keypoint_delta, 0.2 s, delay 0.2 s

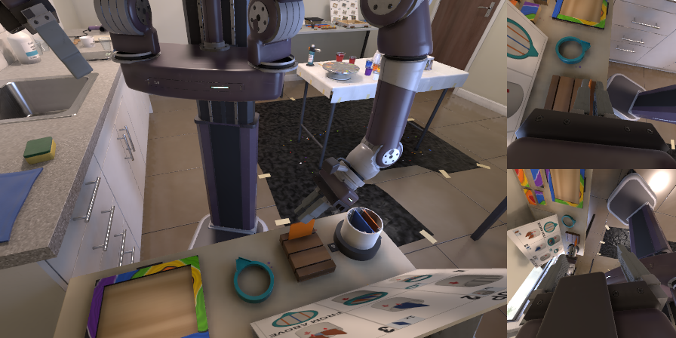R -296 136 441, 41 91 -5, -54 29 79, 94. L 122 455 396, -67 72 -19, -28 0 96, 13. Base. Camera 567, 1 63 78, 100 -1 0

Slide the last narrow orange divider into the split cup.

R500500500 L501524500500500500501500500 B500500500
